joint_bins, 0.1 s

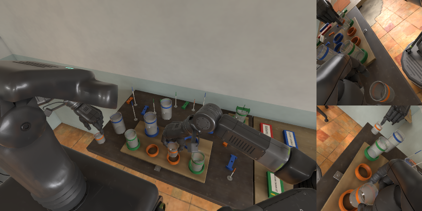R joints 88 53 -78 128 101 -62 -18, 327 -86 103, 0 0 -100, 0 100 0, 21, tips 15 21 124, 15 71 125, 6 45 63, -10 43 56, -22 42 51. L joints 56 90 -50 127 121 -70 -58, 292 280 91, 0 0 -100, 0 100 0, 39, tips 15 -9 125, 15 -84 126, 6 -44 74, -10 -40 66, -22 -39 59. Torso joints 253. Base. Camera -5 -198 652, 66 32 -68, 39 -92 -6

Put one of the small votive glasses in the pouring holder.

128 127 128 127 129 127 128 16 128 128 128 128 128 128 128 128 128 128 128 128 128 128 128 128 128 128 128 128 128 128 105 128 128 128 128 128 128 128 128 128 128 128 128 128 128 128 128 128 128 128
